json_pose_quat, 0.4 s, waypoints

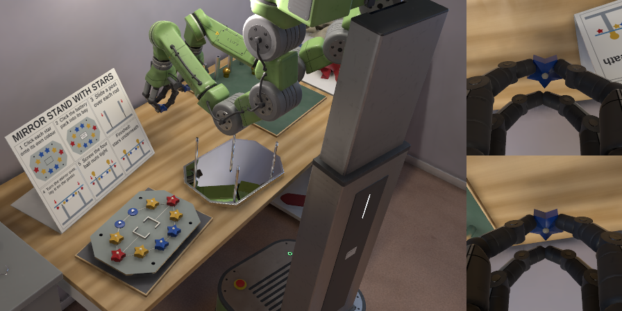R 557 109 134, 25 2 -97, -5 100 0, 17, tips 18 -14 146, 18 18 146, -18 6 144, -18 -5 144. L 480 258 149, 10 1 -99, -4 100 0, 15, tips 19 16 146, 18 -15 145, -18 -6 142, -18 4 141. Base. Camera -754 1069 1172, 56 -53 -64, -63 -77 8
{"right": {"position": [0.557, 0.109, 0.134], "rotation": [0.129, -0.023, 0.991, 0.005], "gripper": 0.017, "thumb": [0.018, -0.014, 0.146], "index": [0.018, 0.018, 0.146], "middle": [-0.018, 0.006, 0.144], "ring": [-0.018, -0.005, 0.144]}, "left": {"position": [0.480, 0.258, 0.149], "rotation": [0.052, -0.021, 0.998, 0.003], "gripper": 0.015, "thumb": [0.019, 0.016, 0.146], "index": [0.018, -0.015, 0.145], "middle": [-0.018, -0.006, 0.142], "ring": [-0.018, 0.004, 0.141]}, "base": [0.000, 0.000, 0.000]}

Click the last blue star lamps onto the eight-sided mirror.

{"right": {"position": [0.556, 0.112, 0.134], "rotation": [0.129, -0.023, 0.991, 0.003], "gripper": 0.001, "thumb": [0.019, -0.001, 0.141], "index": [0.018, -0.003, 0.138], "middle": [-0.018, -0.006, 0.138], "ring": [-0.018, 0.007, 0.138]}, "left": {"position": [0.479, 0.260, 0.149], "rotation": [0.053, -0.020, 0.998, 0.002], "gripper": 0.001, "thumb": [0.019, -0.014, 0.129], "index": [0.018, 0.025, 0.120], "middle": [-0.018, 0.023, 0.122], "ring": [-0.018, -0.024, 0.122]}, "base": [-0.068, 0.088, 0.142]}
